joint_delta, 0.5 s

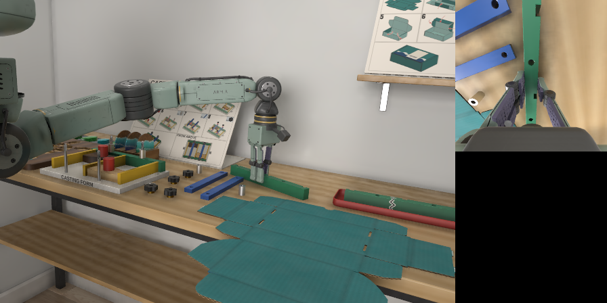R joints 5 104 92 56 -102 -96 -130, 773 -364 879, 0 0 -100, 93 -36 0, 21. Torso joints 577. Base. Camera -207 -740 1173, 87 44 -22, 46 -89 6

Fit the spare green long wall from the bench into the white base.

R467551481534462466486479 B500500500
